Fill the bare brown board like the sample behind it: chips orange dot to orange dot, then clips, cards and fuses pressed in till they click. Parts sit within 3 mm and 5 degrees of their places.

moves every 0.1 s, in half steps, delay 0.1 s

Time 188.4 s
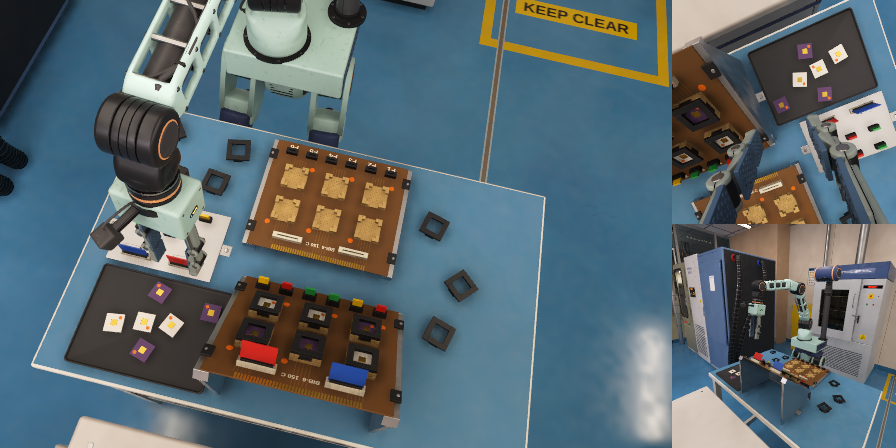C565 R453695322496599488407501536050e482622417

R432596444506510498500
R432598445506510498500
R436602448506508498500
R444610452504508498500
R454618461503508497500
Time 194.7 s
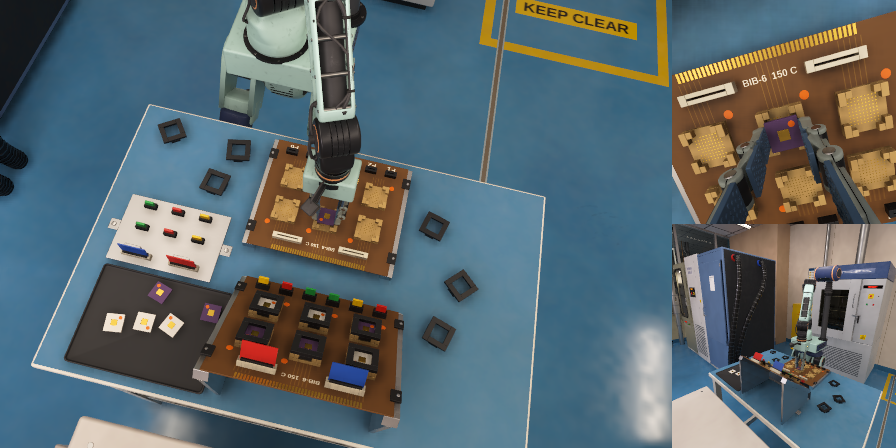C565 R514751370500600498402501522034e501617430

hold
hold
hold
R500500500500500500515
hold
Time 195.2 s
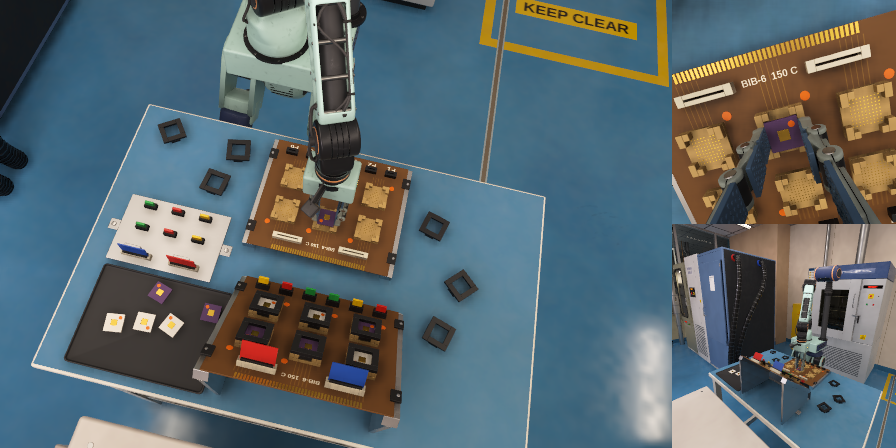C565 R514752370500600498402501522034e501617429

hold
hold
hold
hold
R500492500
R498478501
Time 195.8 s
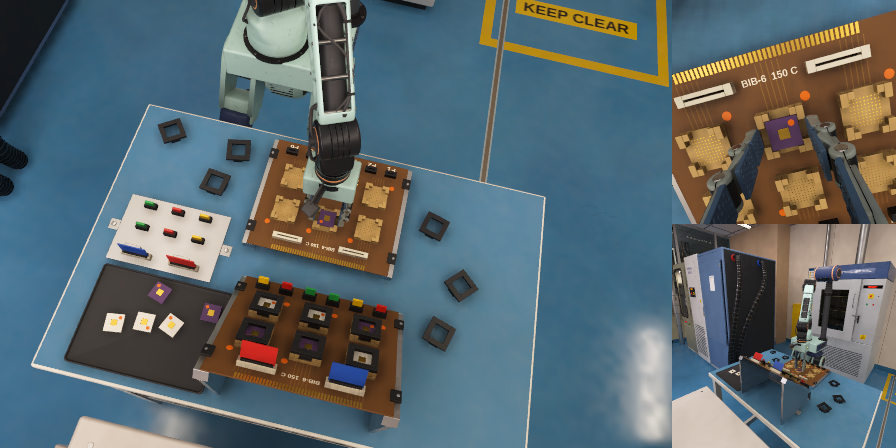C565 R514752370500600498402501522049e501617429

R484462502500494500500
R459450506500486500500
R426456509500478500500
R393476509501468502500
R377494494503460501500
